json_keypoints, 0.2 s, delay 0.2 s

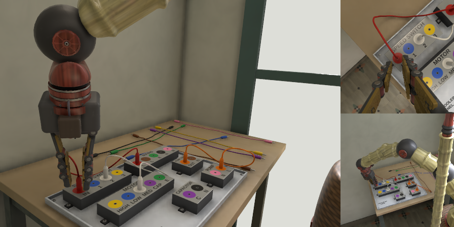R 541 517 75, 26 -17 -95, -53 -85 1, 22. Camera 107 737 316, 65 -73 -22, -74 -67 6
{"arm": {"points": [510.7, 536.7, 188.8, 552.6, 534.7, 74.4, 530.2, 498.9, 74.6]}}

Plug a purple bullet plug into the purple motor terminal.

{"arm": {"points": [510.4, 532.5, 249.7, 545.3, 532.6, 133.0, 520.2, 498.8, 133.1]}}
